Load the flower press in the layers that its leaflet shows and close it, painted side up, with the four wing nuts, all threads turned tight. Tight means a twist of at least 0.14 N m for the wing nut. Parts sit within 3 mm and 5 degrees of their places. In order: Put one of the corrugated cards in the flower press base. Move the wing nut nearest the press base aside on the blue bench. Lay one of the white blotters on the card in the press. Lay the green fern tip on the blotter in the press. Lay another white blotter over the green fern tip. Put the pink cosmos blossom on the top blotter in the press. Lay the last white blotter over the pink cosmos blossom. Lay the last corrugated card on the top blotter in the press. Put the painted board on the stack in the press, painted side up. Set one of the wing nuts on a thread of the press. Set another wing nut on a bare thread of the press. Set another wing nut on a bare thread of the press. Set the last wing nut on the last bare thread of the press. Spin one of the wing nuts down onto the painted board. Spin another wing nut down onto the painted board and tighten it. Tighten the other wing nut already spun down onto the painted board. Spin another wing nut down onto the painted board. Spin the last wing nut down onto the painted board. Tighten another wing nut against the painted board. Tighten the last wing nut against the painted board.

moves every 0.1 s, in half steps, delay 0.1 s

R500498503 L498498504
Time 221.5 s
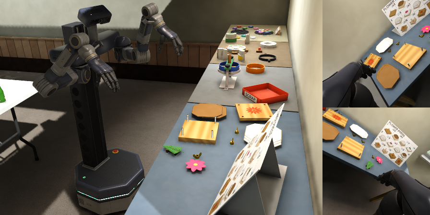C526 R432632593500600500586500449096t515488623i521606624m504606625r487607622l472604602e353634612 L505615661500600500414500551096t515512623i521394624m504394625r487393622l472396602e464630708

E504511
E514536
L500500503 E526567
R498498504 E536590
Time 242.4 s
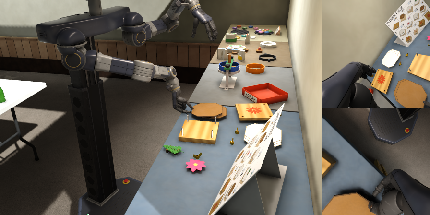C526 R531694648583553484448585510005t515531624i516558624m507543574r490540566l479539559e473616593 L548596655500600500428500570096t515512623i521394624m504394625r487393622l472396602e508590733

Ri499505502
Ri499505501
hold
hold
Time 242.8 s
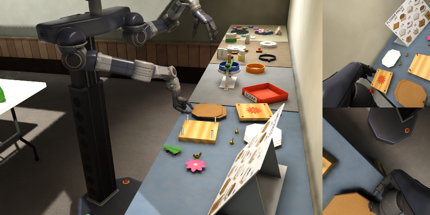C526 R531694647583553484448585510006t515531624i515561625m506544574r490540566l479539559e473616593 L548596655500600500428500570096t515512623i521394624m504394625r487393622l472396602e508590733

R503496498i499505501
R509494496502500499500
R514494495i499505501
R517496496
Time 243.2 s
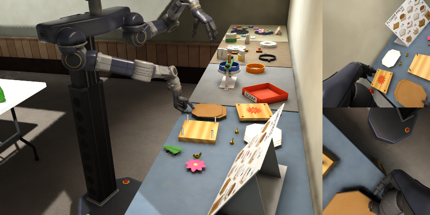C526 R533693647583553484448585510007t515531624i515563626m506544574r490540566l479539559e473615593 L548596655500600500428500570096t515512623i521394624m504394625r487393622l472396602e508590733

R515498497
R514500495i500502500
Ri500501500
Ri500501500
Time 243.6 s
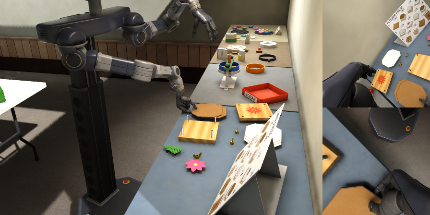C526 R536693646583553484448585510008t515531624i515564626m506544574r490540566l479539559e473616594 L548596655500600500428500570096t515512623i521394624m504394625r487393622l472396602e508590733

Ri500501500
hold
R497498499t500504500i500496500
R497494499499500496500t500505500i500495500
R496490501497500492500t500505500i501495500
R493490500496500483500t500505500i501494500
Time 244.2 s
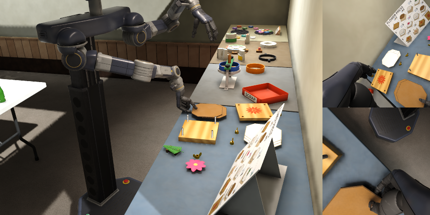C526 R536693646584552484449585510003t515534624i515561626m506544574r490540566l479539559e473616594 L548596655500600500428500570096t515512623i521394624m504394625r487393622l472396602e508590733

R491492501495500475500t500504500i501495500
R490494500494502470500t500504500i501494500
R491496501494502470500t500505500i501494500
R491496501496500476500t500503499i500496499
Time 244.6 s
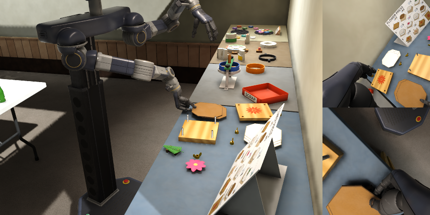C526 R536691646591537482464593507000t515538625i516556626m506544574r490540566l479539559e473615594 L548596655500600500428500570096t515512623i521394624m504394625r487393622l472396602e508590733

R493492500496500483500t501507497i501492497m500500497r500500498l500500498e500494507
R494484499495500486500t501508497i501494497r500500497l501500497e502488506
R496474501497500485500t501514496i501493498m500500497e503486505
R496468501497500485500t501513497m500500497r500500497l501501497
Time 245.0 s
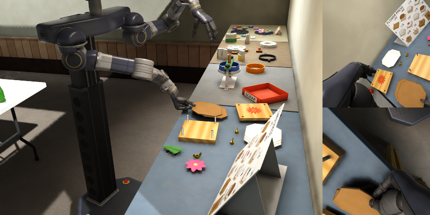C526 R535688647595522481478597504000t515537625i517551625m506544572r490540564l479539558e473614595 L548596655500600500428500570096t515512623i521394624m504394625r487393622l472396602e508590733

R497468499497500485500m500500497r500500497
R497480499498500489500
Rm500500497r500500497l500500498
R497498499
